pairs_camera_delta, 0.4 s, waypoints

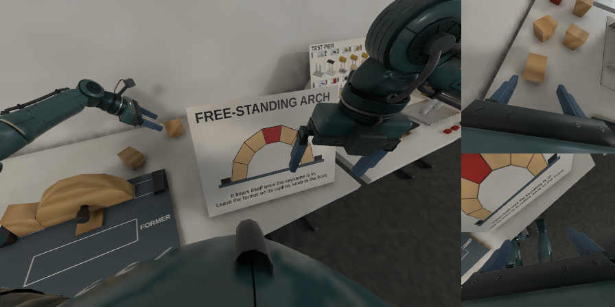R 181 26 316, 0 69 72, 100 7 -7, 110. L -289 -123 645, 60 25 76, 50 63 -60, 79. Base. Camera 453, 0 -69 -72

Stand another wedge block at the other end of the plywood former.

R: position x=+0 y=+0 z=+0 | L: position x=+1 y=-1 z=+6 rotation rx=+1.0 ry=+1.8 rz=+0.4 | base forward=+0 left=+0 turn_left=+0.0
